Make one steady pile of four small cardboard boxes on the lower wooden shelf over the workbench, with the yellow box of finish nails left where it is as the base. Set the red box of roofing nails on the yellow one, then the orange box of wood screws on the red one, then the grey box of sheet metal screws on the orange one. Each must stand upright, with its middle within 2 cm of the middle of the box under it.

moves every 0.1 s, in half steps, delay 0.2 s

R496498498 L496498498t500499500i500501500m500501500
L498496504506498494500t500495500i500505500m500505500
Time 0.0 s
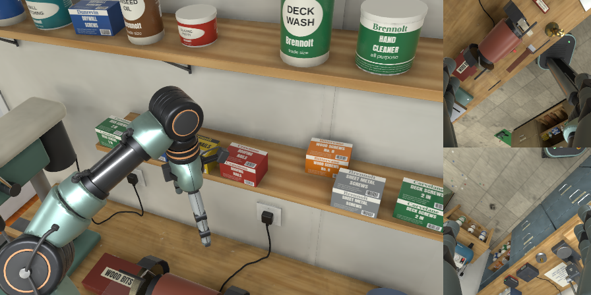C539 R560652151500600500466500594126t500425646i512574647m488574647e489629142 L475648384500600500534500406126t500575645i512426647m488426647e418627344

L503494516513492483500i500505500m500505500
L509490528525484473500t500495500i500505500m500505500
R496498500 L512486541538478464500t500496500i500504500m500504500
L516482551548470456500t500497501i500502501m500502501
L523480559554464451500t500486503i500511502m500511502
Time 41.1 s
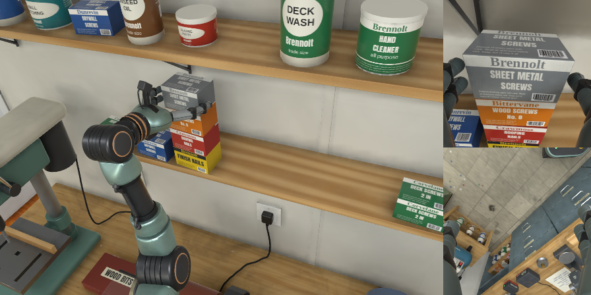C539 R560664151500600500466500594126t500425646i512574647m488574647e489641142 L467621442548518586587500451114t500566646i512435647m488435647e453686378

L459512428502500498500
L467510441
L478508459500502500500
L487504479
L494500492
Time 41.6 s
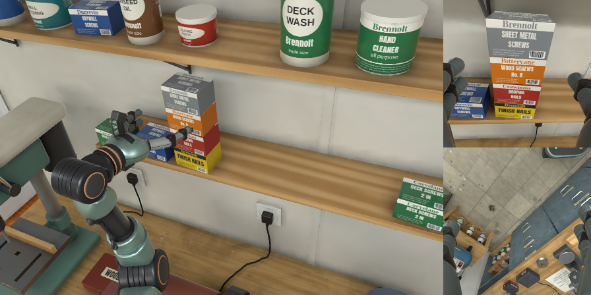C539 R560664151500600500466500594126t500425646i512574647m488574647e489641142 L457624425547516587588500452114t500566646i512435647m488435647e441693381

hold
hold
hold
hold
hold
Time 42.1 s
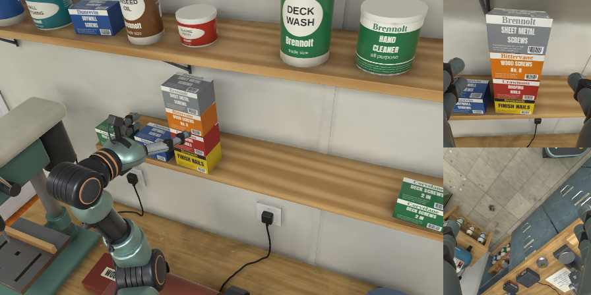C539 R560664151500600500466500594126t500425646i512574647m488574647e489641142 L457625423548516586587500452114t500566646i512435647m488435647e439693381

hold
hold
hold
hold
hold
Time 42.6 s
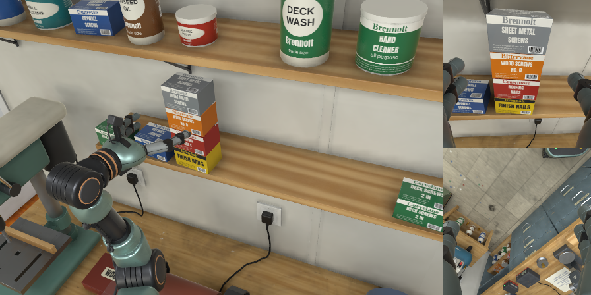C539 R560664151500600500466500594126t500425646i512574647m488574647e489641142 L456625423548516586587500452114t500566646i512435647m488435647e439693381

done
